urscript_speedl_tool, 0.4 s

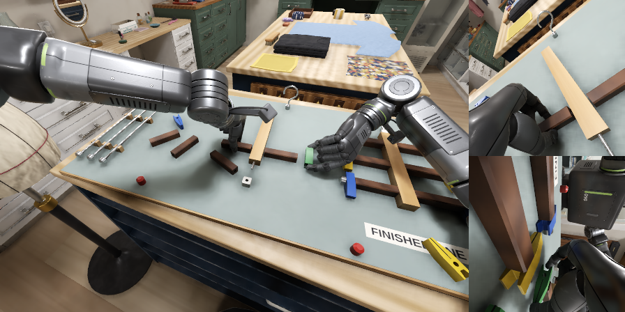R 191 359 337, -73 64 23, -31 -1 -95, 41, tips 14 6 124, 15 79 125, 6 45 63, -11 43 56, -22 42 51. L -2 358 392, 0 100 0, -29 0 -96, 7, tips 15 -32 124, 16 -61 125, 6 -45 63, -10 -43 55, -22 -42 51. Base. Camera 390, -2 72 70, 100 2 0

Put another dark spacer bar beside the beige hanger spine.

speedl(in_tool([-0.001, 0.000, -0.001, 0.01, 0.04, -0.01]), a=5) # right
rq_move(144) # right
set_thumb([-0.003, -0.050, 0.003]) # right
set_index([-0.006, 0.048, 0.006]) # right
set_middle([0.000, 0.000, 0.000]) # right
set_ring([0.000, 0.000, 0.000]) # right
set_little([0.000, 0.000, 0.000]) # right
speedl(in_tool([0.000, 0.000, 0.000, 0.01, 0.04, -0.02]), a=5) # left
rq_move(236) # left
set_thumb([-0.005, 0.047, 0.014]) # left
set_index([-0.007, -0.041, 0.014]) # left
set_middle([0.000, 0.000, 0.000]) # left
set_ring([0.000, 0.000, 0.000]) # left
set_little([0.000, 0.000, 0.000]) # left
set_base([0.000, 0.000, 0.000])
